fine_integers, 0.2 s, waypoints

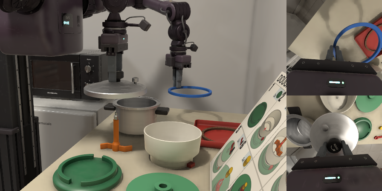R 310 -88 224, 0 0 -100, 1 -100 0, 47. L 461 263 143, 1 1 -100, 67 -74 0, 8. Base. Camera 549 -848 357, -19 95 -23, 98 20 2
31029,-8781,22436,31389,215,5,4689,46147,26330,14299,-29325,-11250,-237,800,0,0,0

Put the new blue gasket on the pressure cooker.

31067,-8801,22516,31385,215,16,3705,41767,23240,14136,-30669,-7064,-99,0,-3,9,1
